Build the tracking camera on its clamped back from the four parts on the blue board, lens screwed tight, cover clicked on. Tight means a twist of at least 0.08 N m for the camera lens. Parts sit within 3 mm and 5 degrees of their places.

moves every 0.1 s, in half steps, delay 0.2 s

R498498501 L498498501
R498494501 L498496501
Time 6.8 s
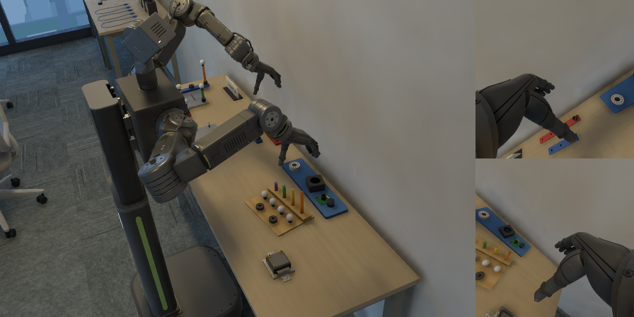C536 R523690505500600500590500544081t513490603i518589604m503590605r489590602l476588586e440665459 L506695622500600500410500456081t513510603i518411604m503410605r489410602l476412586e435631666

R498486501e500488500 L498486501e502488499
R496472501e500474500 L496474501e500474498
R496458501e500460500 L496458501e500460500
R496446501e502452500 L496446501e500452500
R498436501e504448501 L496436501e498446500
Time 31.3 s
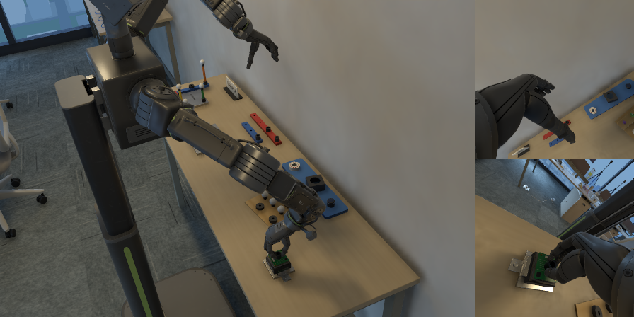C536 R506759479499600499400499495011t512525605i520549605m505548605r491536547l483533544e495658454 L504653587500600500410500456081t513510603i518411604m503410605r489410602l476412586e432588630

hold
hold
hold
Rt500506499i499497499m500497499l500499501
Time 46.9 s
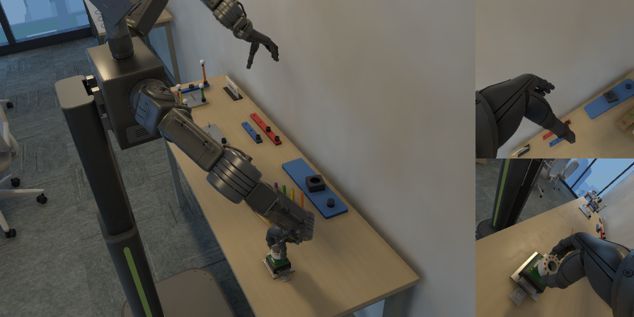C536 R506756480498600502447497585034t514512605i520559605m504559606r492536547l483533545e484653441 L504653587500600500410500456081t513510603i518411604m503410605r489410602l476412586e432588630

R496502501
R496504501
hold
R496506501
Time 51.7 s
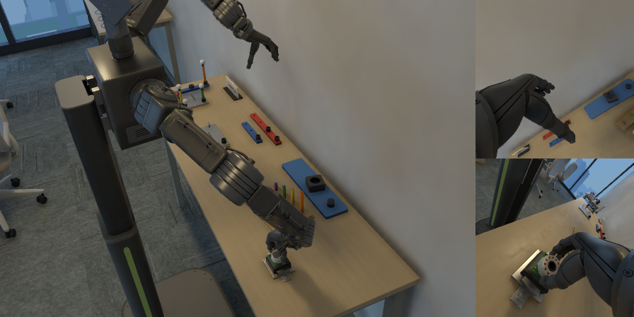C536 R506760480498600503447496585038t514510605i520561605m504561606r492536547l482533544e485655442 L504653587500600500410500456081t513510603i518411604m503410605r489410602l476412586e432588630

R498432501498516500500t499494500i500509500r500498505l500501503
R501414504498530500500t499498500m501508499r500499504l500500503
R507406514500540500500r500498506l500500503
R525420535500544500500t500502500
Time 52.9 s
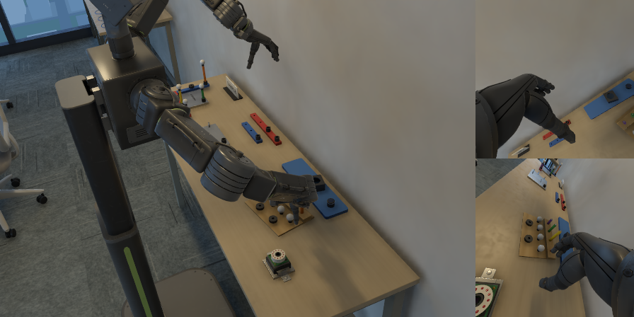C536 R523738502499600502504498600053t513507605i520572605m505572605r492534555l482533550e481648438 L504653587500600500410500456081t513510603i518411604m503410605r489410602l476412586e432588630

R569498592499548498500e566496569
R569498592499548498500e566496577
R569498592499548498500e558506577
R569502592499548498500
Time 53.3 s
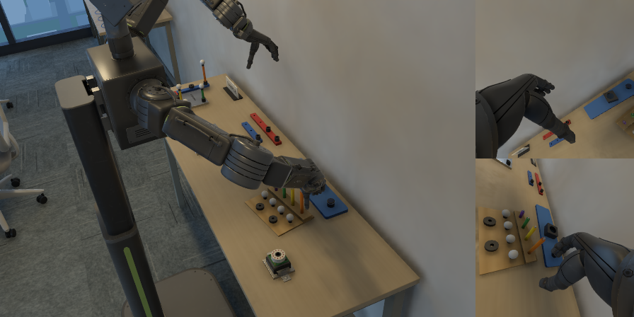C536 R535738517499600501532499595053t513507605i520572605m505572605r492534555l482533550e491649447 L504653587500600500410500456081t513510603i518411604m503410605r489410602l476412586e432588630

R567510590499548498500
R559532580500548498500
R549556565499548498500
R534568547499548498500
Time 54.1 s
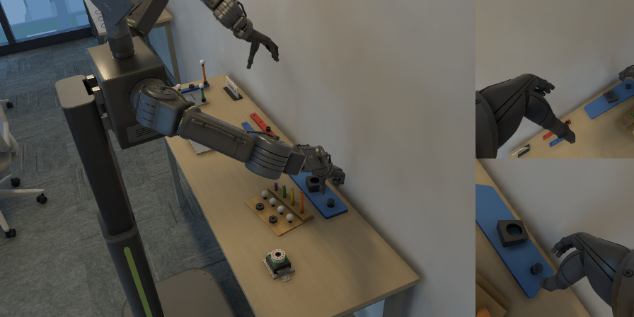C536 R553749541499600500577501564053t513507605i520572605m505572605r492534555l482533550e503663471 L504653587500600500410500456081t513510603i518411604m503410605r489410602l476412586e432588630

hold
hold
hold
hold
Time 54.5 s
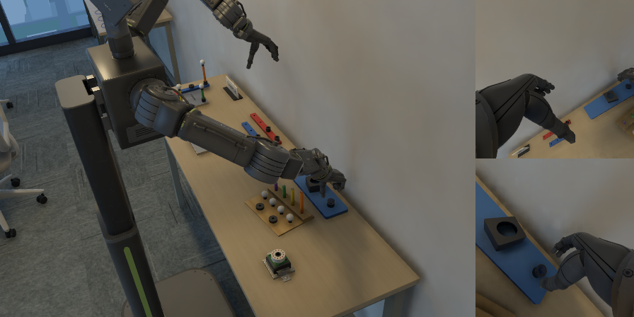C536 R554754542500600500584500554053t513507605i520572605m505572605r492534555l482533550e502669475 L504653587500600500410500456081t513510603i518411604m503410605r489410602l476412586e432588630

hold
Rt500498500i499503500m500496499
Rt500493500i497508500m499482492
Rt500487500i495514500m499470476
Rt500485499i494514499m500471464
Rt500489498i495509498m501482469
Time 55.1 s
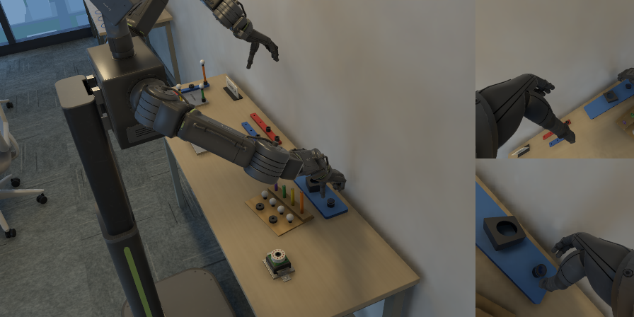C536 R554754542500600500584500554053t513505605i519575606m505566603r492534555l482533550e502669475 L504653587500600500410500456081t513510603i518411604m503410605r489410602l476412586e432588630

Rm501493483
Rm500498494
Rm500500495
R498502500500502500500t500508502i500498501m500500496
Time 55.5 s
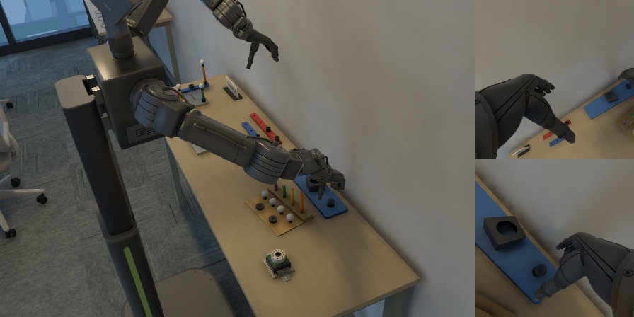C536 R554754542500600500584500554060t513490603i513588604m505537567r492534555l482533550e502669475 L504653587500600500410500456081t513510603i518411604m503410605r489410602l476412586e432588630

R498516500500510500500t500513501i500492501
R499534498500520500500t500516501i500489501
R498546500500526500500t500512500i500488501
R496548499500526498500t499511500i500492499
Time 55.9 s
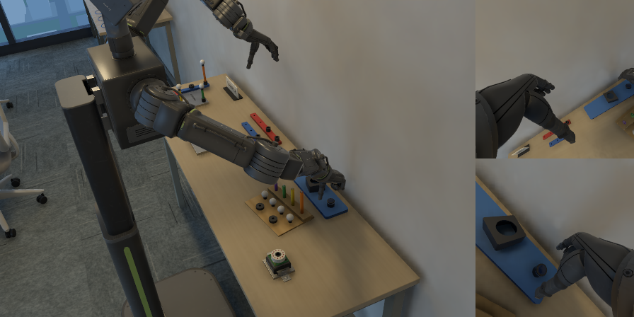C536 R554756542500600500586500552049t513499605i513583606m505536563r492534555l482533550e501672476 L504653587500600500410500456081t513510603i518411604m503410605r489410602l476412586e432588630

R498540500500520498500t500507500i500492499
R496530501t500502500i500495500
R498518501t500506499i500496500m500500499
Rt500501500m500501500
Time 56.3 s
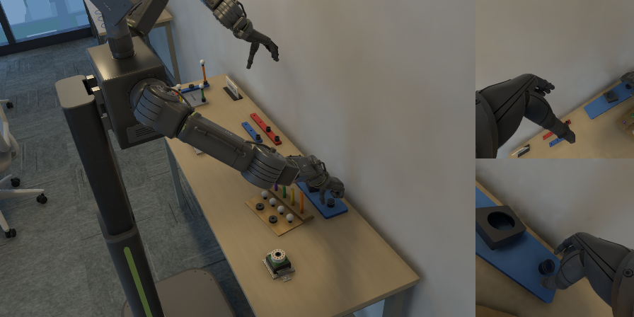C536 R555763542500600500592500540032t513510605i513573605m505536562r492534555l482533550e499677479 L504653587500600500410500456081t513510603i518411604m503410605r489410602l476412586e432588630

R498500500i500498500m500501500
Rt500506499i500491499m500500499r500500499l500500499
Rt500499500i500499500m500499500r499500500l501500500
Rt500507499i500494499m500499499
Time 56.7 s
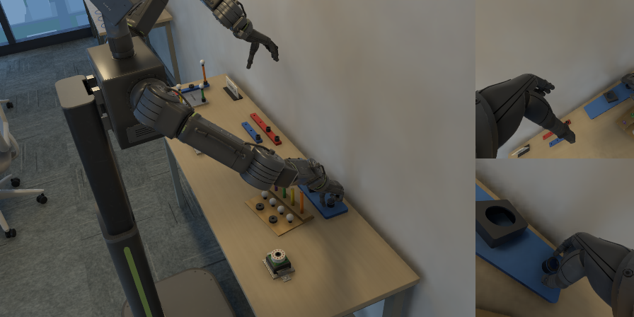C536 R555766542500600500592500539028t513513604i513569605m505537562r492534555l482533550e498679481 L504653587500600500410500456081t513510603i518411604m503410605r489410602l476412586e432588630

Rt500502500i500497500m500500501r500500501
hold
Rt500503501i500496501
hold
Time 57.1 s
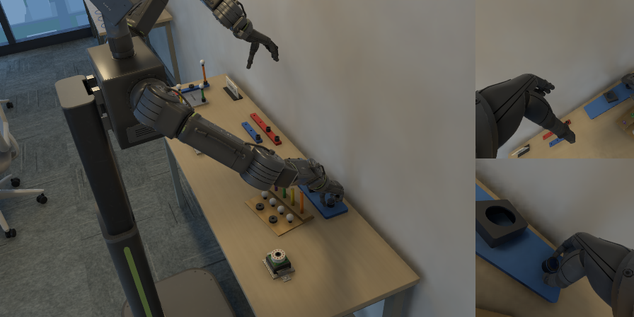C536 R555766542500600500592500539019t513517604i513562605m505536562r492534555l482533550e498679481 L504653587500600500410500456081t513510603i518411604m503410605r489410602l476412586e432588630

Rt500503500i500496500
Rt500504500i500494500
Rt500505500i500494500
Ri500494500
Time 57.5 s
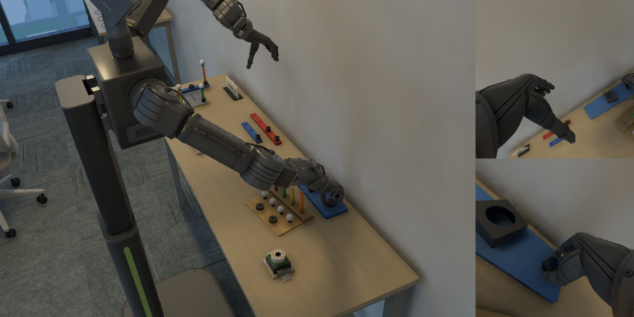C536 R555766542500600500592500539016t513520605i513559606m505537562r492534556l483533550e498679481 L504653587500600500410500456081t513510603i518411604m503410605r489410602l476412586e432588630

Rt500503499i500496498
Rt500507498i501492497m500500498r500500498l500500499
Rt501512496i502488496m500500497l500500498
Ri502489497r500500497
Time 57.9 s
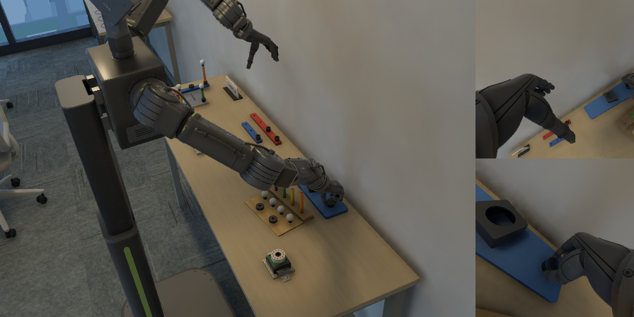C536 R555766542500600500592500539013t513521605i512556606m505537562r492534556l483533550e498678481 L504653587500600500410500456081t513510603i518411604m503410605r489410602l476412586e432588630

R498494501t501513497i502489497m500500497l501500498
R498486501t501512497m500500497r500500498l501500498
R498472501r500500498
R498458500e511472486
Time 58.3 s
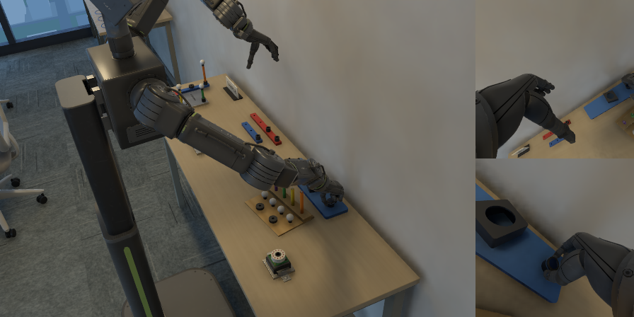C536 R555766542500600500592500539012t513522604i513555605m505537559r492534553l482533548e498678481 L504653587500600500410500456081t513510603i518411604m503410605r489410602l476412586e432588630

R498442500498496500500i501488497m500500497r500500498l500500498
R496426499500488500500
R496412499500476502500
R496402501500464502500m500500498r500500498l500501498
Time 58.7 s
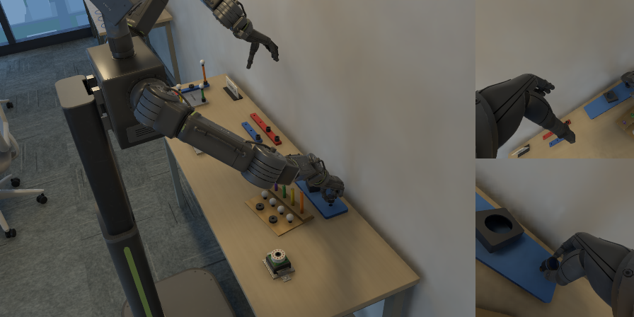C536 R555760542500600500592500539012t513522604i513555605m505537557r492534551l483533546e500675478 L504653587500600500410500456081t513510603i518411604m503410605r489410602l476412586e432588630

R491400494500456500500
R484404482500452500500
R470422462500450500500m500501499r499501499l500501499
R454448444500450502500
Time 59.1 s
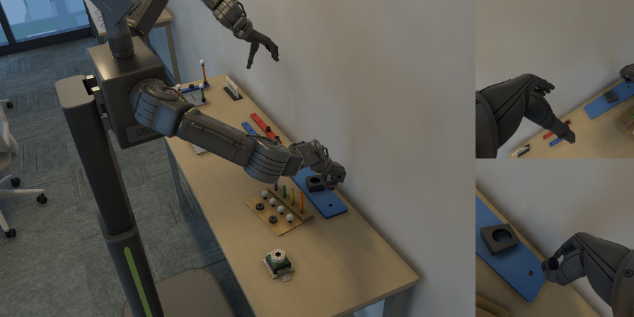C536 R554742541500600500582500558012t513522604i512555605m505537553r492534549l482534544e502661468 L504653587500600500410500456081t513510603i518411604m503410605r489410602l476412586e432588630

R441472429501450502500e473448430
R434488421501450502500e468454433
R433496417502450500500r500501499l500501500
R433498417500452500500
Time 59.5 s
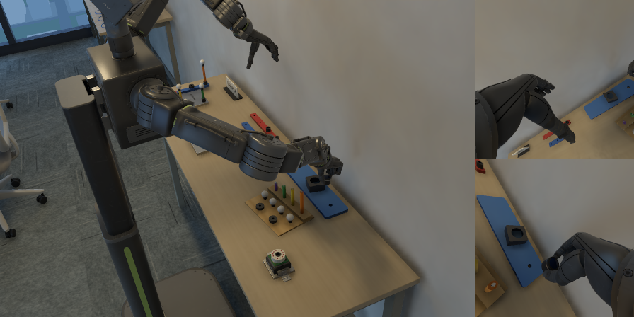C536 R548734533500600500564500576012t513522604i512555605m505538553r491534548l482534543e499654459 L504653587500600500410500456081t513510603i518411604m503410605r489410602l476412586e432588630

R433498417500452500500
R431500418500450502500
R431498418500450502500
R433498419500450502500
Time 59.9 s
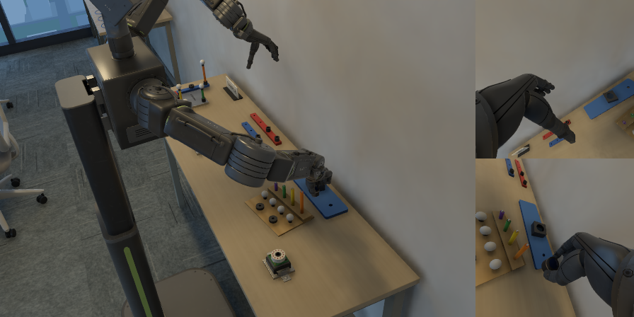C536 R537734519500600500540500591012t513522604i512555605m505538553r491535547l482535543e492649448 L504653587500600500410500456081t513510603i518411604m503410605r489410602l476412586e432588630

R433498419502450500500
R433498417502450500500
R433498417502450500500
R433498417500450502500
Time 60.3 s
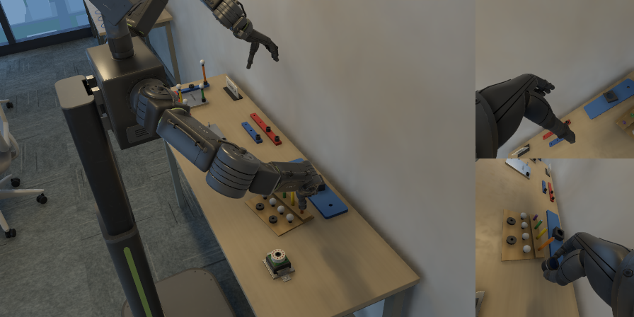C536 R525734503500600500509500600012t513522604i512555605m505538553r491535547l482535543e480647437 L504653587500600500410500456081t513510603i518411604m503410605r489410602l476412586e432588630

R435506419500450502500
R438520422500450502500
R446540432500450500500
R458560449500450500500
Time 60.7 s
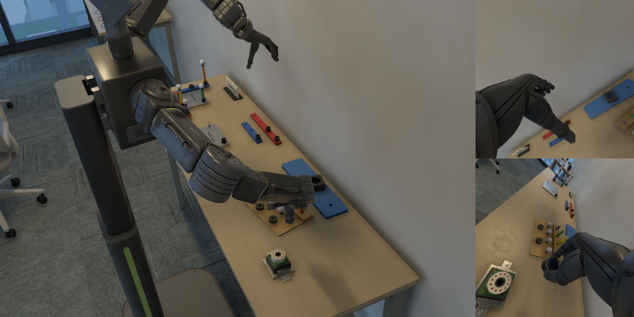C536 R515734491500600500483500599012t513522604i512555605m505538553r491535547l482535543e475645433 L504653587500600500410500456081t513510603i518411604m503410605r489410602l476412586e432588630

R473568467500454502500
R484566482498462501500
R488554489498474500500
R489540493
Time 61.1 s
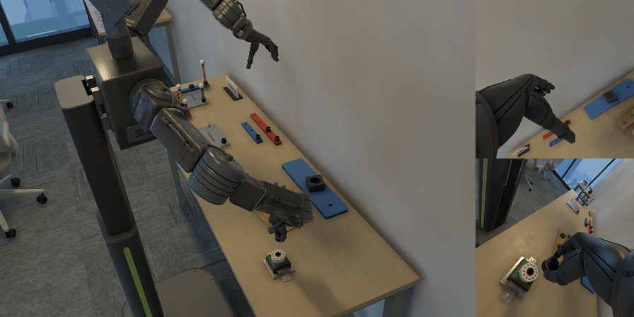C536 R508743481500600501456499590012t513522604i512555605m505538553r491535547l482535543e477647434 L504653587500600500410500456081t513510603i518411604m503410605r489410602l476412586e432588630

R493526496
R495512497
hold
hold
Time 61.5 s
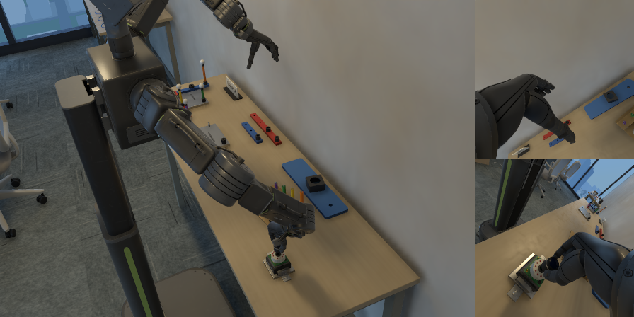C536 R506751479499600500446500584012t513522604i512555605m505538553r491535547l482535543e480651437 L504653587500600500410500456081t513510603i518411604m503410605r489410602l476412586e432588630

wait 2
R497500503
R497504503501500502500
R499506504
Re510504509
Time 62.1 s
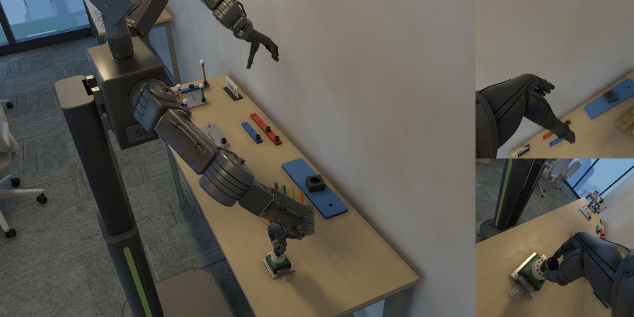C536 R506751479500600500446500584012t513522604i512555605m505538553r491535547l482535543e480651438 L504653587500600500410500456081t513510603i518411604m503410605r489410602l476412586e432588630

R500504502
hold
R498504501
hold
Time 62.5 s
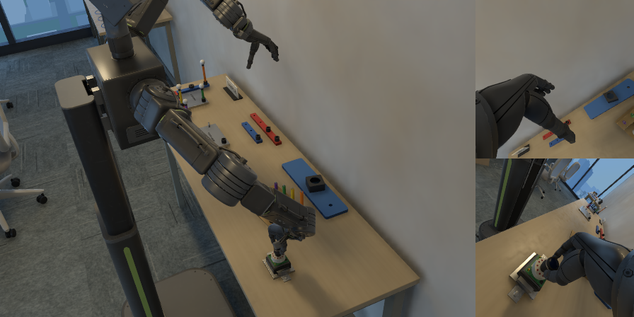C536 R507753480498600500446499584012t513522604i512555605m505538553r491535547l482535543e482652439 L504653587500600500410500456081t513510603i518411604m503410605r489410602l476412586e432588630

R496504501
hold
R498502501
R498502501t500511497r500501499
